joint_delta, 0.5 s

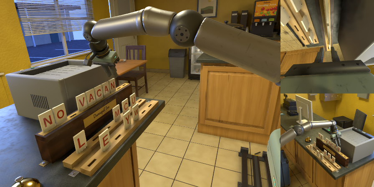R joints -3 60 -15 36 -16 80 89, 762 -122 187, 5 -48 -88, 100 0 6, 24. Torso joints 585. Base. Camera 253 573 405, 44 -83 -35, -89 -45 -7

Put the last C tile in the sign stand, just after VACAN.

R447386501792457368576500 B500500500
